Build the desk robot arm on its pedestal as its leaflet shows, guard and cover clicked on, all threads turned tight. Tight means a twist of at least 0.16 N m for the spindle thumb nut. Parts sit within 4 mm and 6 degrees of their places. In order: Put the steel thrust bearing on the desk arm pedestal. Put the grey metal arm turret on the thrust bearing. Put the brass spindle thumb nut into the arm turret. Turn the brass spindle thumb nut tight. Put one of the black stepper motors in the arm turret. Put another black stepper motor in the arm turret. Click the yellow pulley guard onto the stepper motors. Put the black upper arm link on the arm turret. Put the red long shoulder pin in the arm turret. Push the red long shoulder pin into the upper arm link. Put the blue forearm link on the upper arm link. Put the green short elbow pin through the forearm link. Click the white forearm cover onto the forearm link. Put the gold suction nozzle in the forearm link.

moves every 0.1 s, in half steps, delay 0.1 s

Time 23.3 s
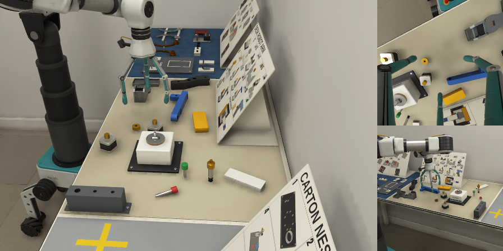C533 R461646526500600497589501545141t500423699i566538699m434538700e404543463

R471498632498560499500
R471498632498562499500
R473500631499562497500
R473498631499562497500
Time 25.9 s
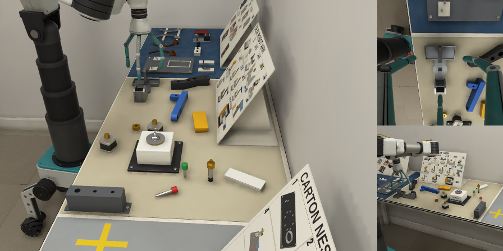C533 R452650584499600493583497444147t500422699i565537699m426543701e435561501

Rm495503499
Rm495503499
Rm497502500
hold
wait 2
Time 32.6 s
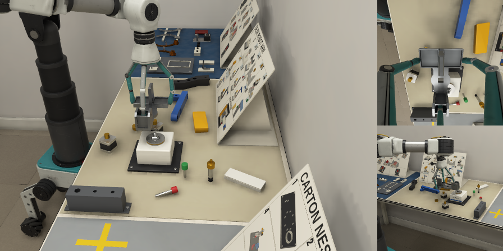C533 R467641492499600494583498444134t500435700i559536700m425544698e390542456

R524488416
R522496431
R520504448
R512512470
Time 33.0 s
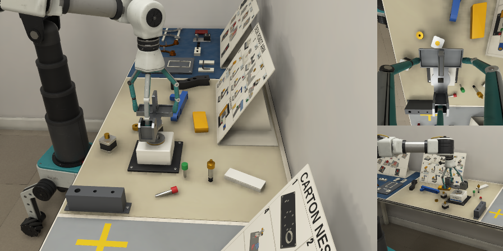C533 R471641480499600495583498444134t500435700i559536700m425544698e388541456

R505516489
hold
hold
hold
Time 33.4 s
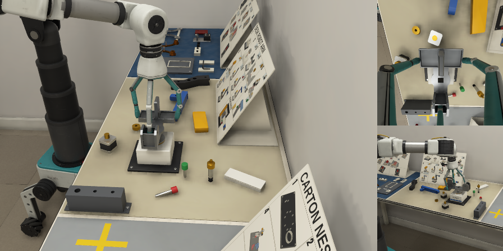C533 R472644477499600494583498444134t500435700i559536700m425544698e389542456

R498496504
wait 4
R501494503501500498500
R501500503
R499504502
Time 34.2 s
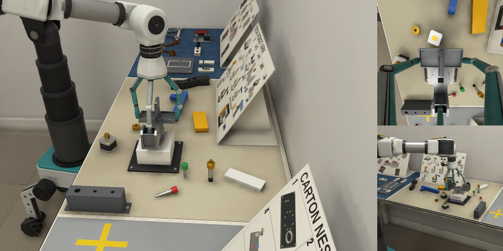C533 R472644477499600495583497444134t500435700i559536700m425544698e389543456

R498508504
R498510504
R498510504
R498510504
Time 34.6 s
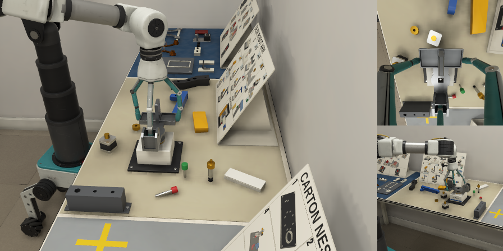C533 R473646477500600495583497444134t500435700i559536700m425544698e389544456

R498510504
R498510504
R498508504
R497508501
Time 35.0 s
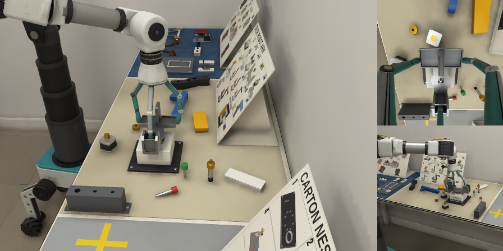C533 R473649477500600495583497444134t500435700i559536700m425544698e389545456

hold
hold
hold
hold
hold
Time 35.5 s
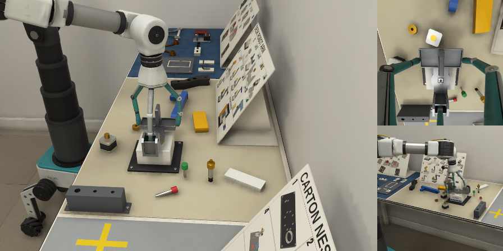C533 R472650477500600495583497444134t500435700i558536700m425544698e389545457

hold
R498496504
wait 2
Rt500487500i507504500m497502502
Rt500485499i510506499m500500502
Rt500483498i512507499m501500503
R499500502t500495499i505503499m496502500
R499500502t500503501i497498500m492504498e504496502
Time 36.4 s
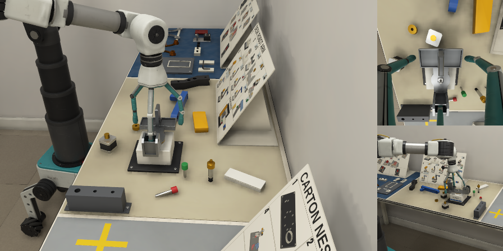C533 R472650477500600495583497444155t500419699i569542699m424545700e390545457

Rt500507502i494496501m491505497
Rt500505501m497501499
Rt500501500i498497501m501499501
Ri500498500m503498502
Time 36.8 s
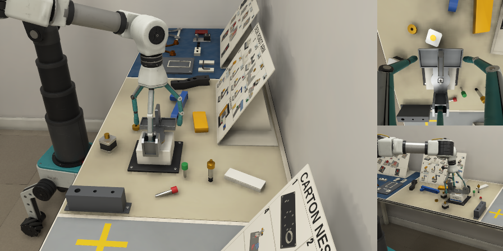C533 R472651477500600495583497444152t500425700i564539700m416549698e390545457

Rt500499499
hold
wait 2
R498484504
R498472504
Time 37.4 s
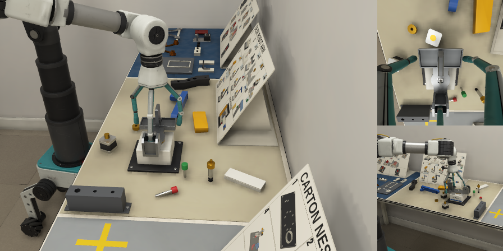C533 R472650477500600495583497444150t500424699i564537700m418547700e390545457

R499454502
R497442501
R496434503
R496432503
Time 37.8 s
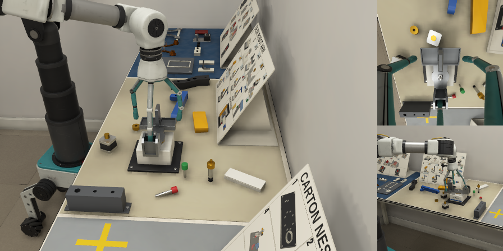C533 R473645477500600495583497444150t500424699i564537700m418547700e389543456

R498444504
R499460502
hold
R499490502
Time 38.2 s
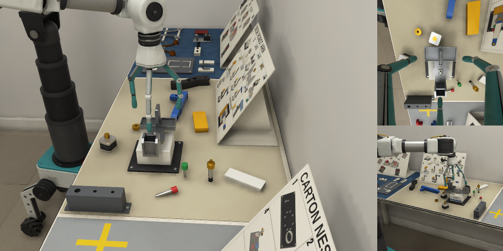C533 R472635477500600495583497444150t500424699i564537700m418547700e387539455

hold
hold
hold
R503484512502484501500t500506500i496498500m505497500
R507472528501466503500t500511500i491495500m510495500e515486505
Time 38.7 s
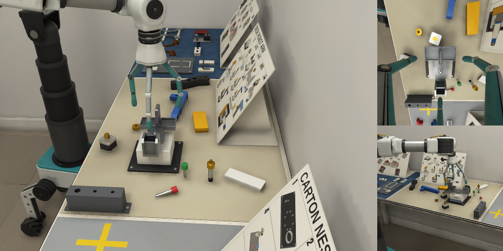C533 R472634477500600495583497444150t500424699i564537700m418547700e387539455

R514468551503442504500t500512500i490494500m510494500e524486509
R517474572503426504500t500512500i490494500m509495500e533488514
R512488583503416504500t500512500i490494500m509494500e535496514
R501504587503410504500t500512500i490494500m510494500e529500514
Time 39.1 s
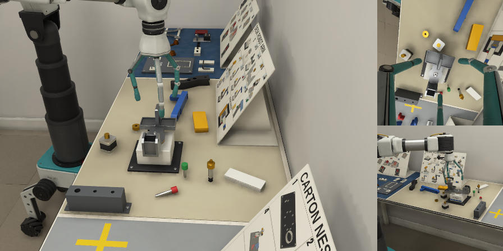C533 R475630485500600496597500475121t500440699i552530700m431540700e390537456

R486518582503410504500t500512500i490494500m510495500e518508509
R473524576504410502500t500512500i490494500m510495500e507508503
R457538568504410502500t500512500i490494500m510494500
R446544558504410502500t500512500i490494500m510494500
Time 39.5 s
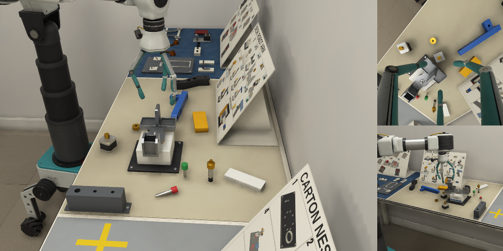C533 R473633499499600497596501527090t500456699i539523700m444533700e395538458

R433554548504410502500t500512500i489494500m510494500
R425564537502410501500t500512500i489494500m510494500
R422574525503416499500t500505500i495497500m510494500e462526486
R426580516503424499500t500504500i495497500m510494500
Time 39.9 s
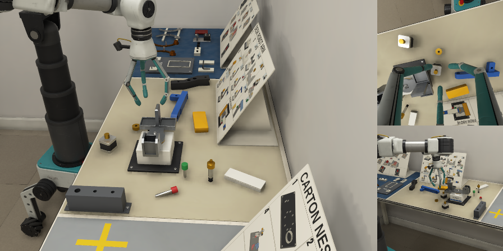C533 R460645507500600499565501576058t500472699i525515700m458524700e390543457

R443578508503440499500m510494500
R460572505502454501500m511494500
R479556503502472501500m511494500
R492540503500486500500t500502500i498499500m501499500
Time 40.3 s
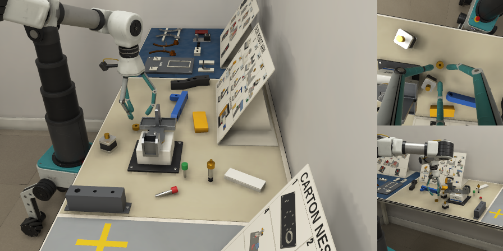C533 R453657508500600500539500592045t500473699i523513700m471517700e387547456

R496524503t500508498i490494497m507496498
Rt500499500i501500500m504498500
Rt500497500i503502500
Rt500495501m501499501
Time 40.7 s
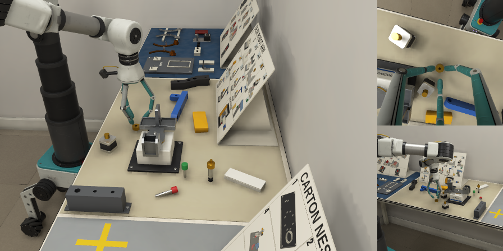C533 R452661508500600500537500593038t500475699i521512699m477514700e388548456

hold
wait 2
R499510502500498500500
R498522499
R498534499
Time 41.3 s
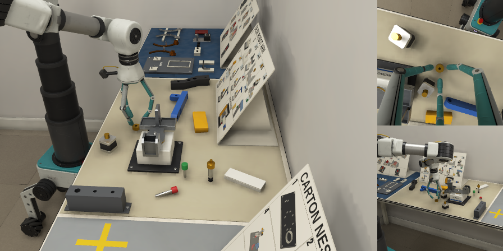C533 R452662508500600500537500593041t500473699i523513699m477513700e388549457

R500534500
R499528502
R498518504
hold
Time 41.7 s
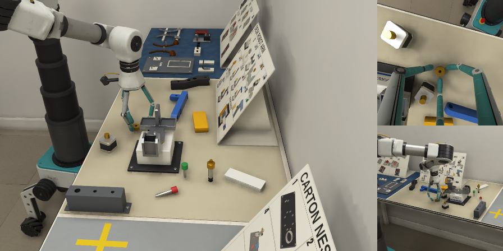C533 R452667508500600500536500593041t500473699i523513699m477513700e389551457

hold
hold
hold
Rt500505500i496497500m505497500
Rt500511500i491495500m510494500
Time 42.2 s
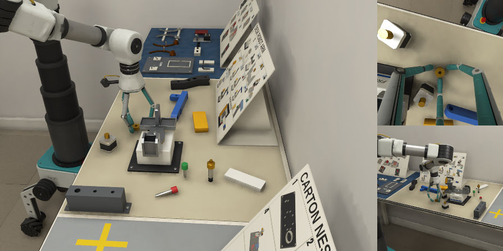C533 R452668508500600500536500593040t500473699i523513699m477513700e389552458

Rt500512500i490494500m510494500
Rt500503499i496498499m504498498
Rt500506497i492495496m510494495
R499498502t500510496i487493495m515491494
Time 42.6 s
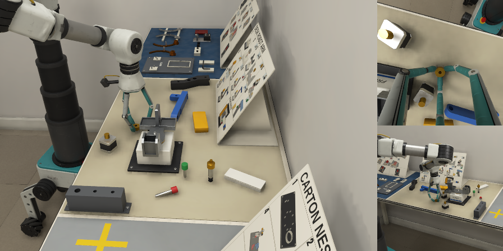C533 R452668508500600500536500593025t500481699i516509699m484509700e389552457

Ri488493496
Rm513492496
hold
hold
R499484502
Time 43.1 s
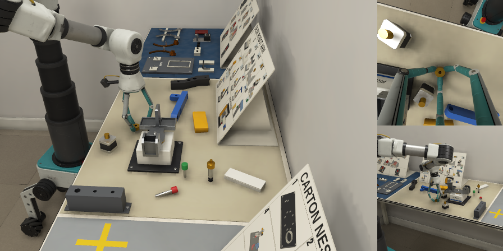C533 R452668508500600500536500593022t500482699i515509699m485509699e389552457

R499474502
R499464502e492482494
R497462501e492480494
R499466502e492484494
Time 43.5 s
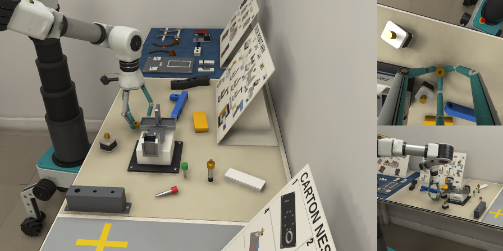C533 R452664507500600500536500593022t500482699i515509699m485509699e388550457

R498474504e494486495
hold
hold
hold
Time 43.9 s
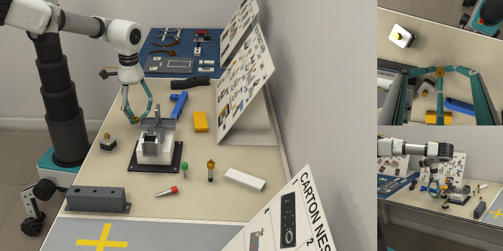C533 R453661508500600500536500593022t500482699i515509699m485509699e388548456

hold
R497484492500494500500m512491495
R494468480500484500500
R490452455500472500500
R486442436500464500500
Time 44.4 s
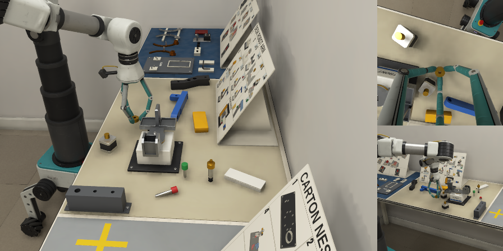C533 R452658505500600500531500595022t500482699i515509699m485508699e385546455

R487436416500454500500
R491430403500446500500
R506430394500436500500
R526434395499430502500t500510497i488492496m513491495
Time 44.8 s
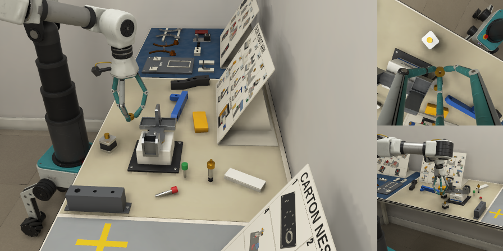C533 R450648491500600501504499600022t500482699i515509699m485508699e373540451

R552444405499426502500t500512496i486491494m515490494e504472500
R574454418499426502500t500514496i484490494m518489493
R586470439499430502500t500515495i483490493
R589486458500438500500
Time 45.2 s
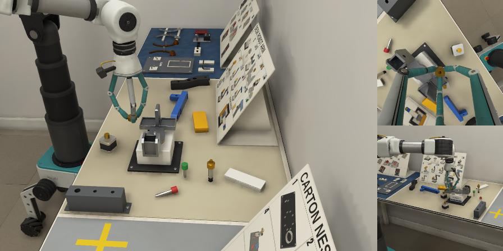C533 R459639474499600501463499593022t500483698i515508698m485508699e377536452

R575508478500448500500t500514495i483489493m518488492
R554526488500460500500
R530532497498474499500t500509497i490492496m512492495
R513528502
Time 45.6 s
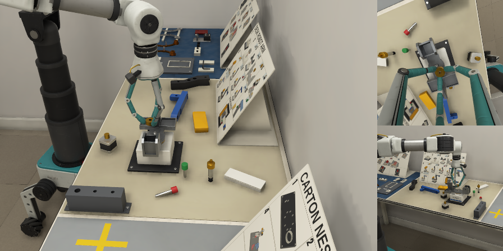C533 R471641470498600501438498578021t500483698i515508698m485508699e387538455

R501518503i489493496
hold
hold
hold
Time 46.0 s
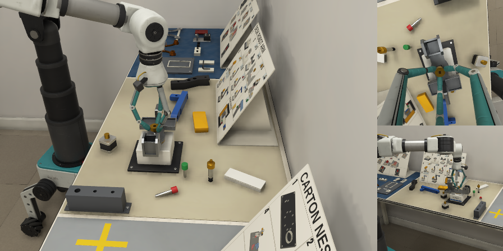C533 R472644470498600500435499576022t500482698i515508698m485508699e388539456

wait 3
R497496501501498498500
R496498500501496498500
hold
R497502501
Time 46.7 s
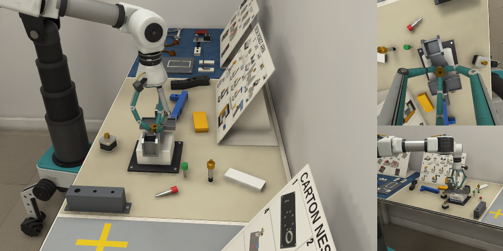C533 R472644469499600501434499575022t500482698i515508698m485508699e387539455

R499506502500498500500
R498510504
R498512504
R498512504
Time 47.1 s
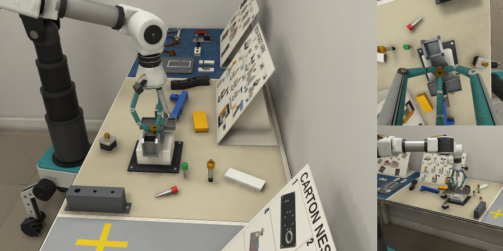C533 R472646469499600501433499574022t500482698i515508698m485508699e388539455

R498508504
hold
hold
hold
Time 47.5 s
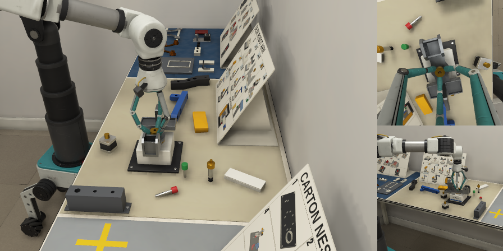C533 R472648470499600501433499574022t500482698i515508698m485508699e388540456

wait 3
R497498501500544500500e502494501
R497498501497588501500
R497498501497622501500
R497498501497632501500
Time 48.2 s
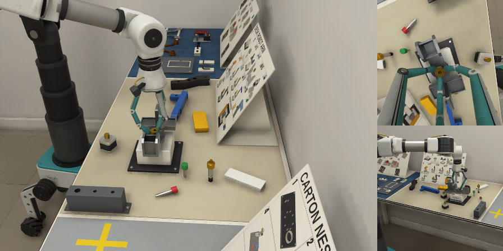C533 R472648470499600501457499591022t500482698i515508698m485508699e388540456

R497498501499634502500e500506500
R496498503499636502500i488492495m513490495
R496498503497636501500t500512497i486491494m515489494e502500501
R496496503497628501500t500513496i484489493m517488493
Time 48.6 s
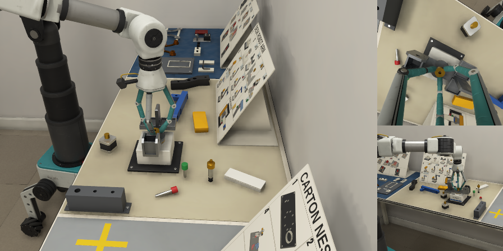C533 R472648469499600501524500597022t500482698i515508698m485508699e388540456

R496496503498592499500t500514495i484489493m519488492
R496498503500550500500t500514496
hold
hold
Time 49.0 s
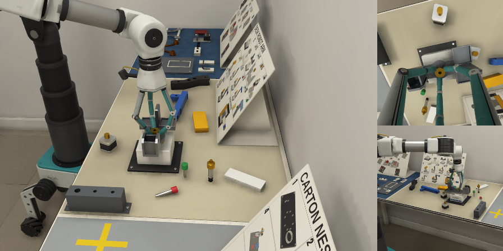C533 R472648469499600500575500566021t500483698i514508698m484507699e388541456

hold
Rt500510497i487491495m514491495
Rt500503499i496497499m505497499
R496496503t500499500i501500500m499500500
Rt500499500i501501500m499500500
Rt500498500i501501500m499500500
Rt500499500i501500500
